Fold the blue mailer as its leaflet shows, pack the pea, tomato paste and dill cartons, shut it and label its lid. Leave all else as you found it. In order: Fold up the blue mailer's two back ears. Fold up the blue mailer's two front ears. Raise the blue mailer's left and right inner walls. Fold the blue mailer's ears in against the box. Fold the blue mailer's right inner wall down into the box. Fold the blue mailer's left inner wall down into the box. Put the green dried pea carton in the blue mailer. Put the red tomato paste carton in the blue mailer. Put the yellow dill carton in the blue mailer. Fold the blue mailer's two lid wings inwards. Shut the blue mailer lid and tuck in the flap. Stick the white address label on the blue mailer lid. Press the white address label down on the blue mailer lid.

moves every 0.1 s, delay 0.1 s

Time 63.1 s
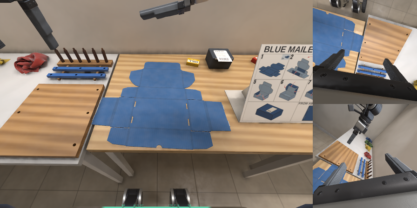C552 R490509340403515519501425567110e602507287 L428537320500600500400500501110e384494264 E500552

R517491544471527526500
R519499541466526527500
R519507537460525528500
R517516530455523531500
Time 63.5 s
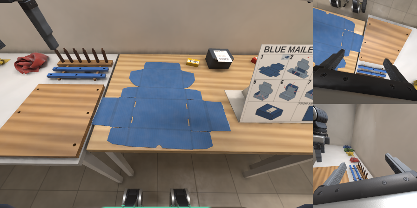C552 R498507359416496554553473580110e603513288 L428537320500600500400500501110e384494264 E500552

R513523521452521534500e497515507
R510528512452519535500e496514507
R509531505454518534500e496513506
R509534500457518533500e496511505
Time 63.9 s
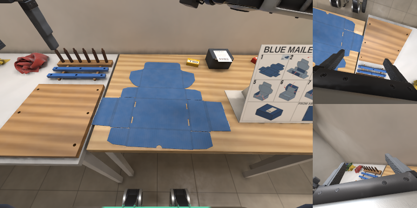C552 R504519367439510578564565542110e602519291 L428537320500600500400500500110e384494264 E500552

R509535496459519531500
R510535493460520530500
R512536490461522529500
R515537488463523527500e500510501
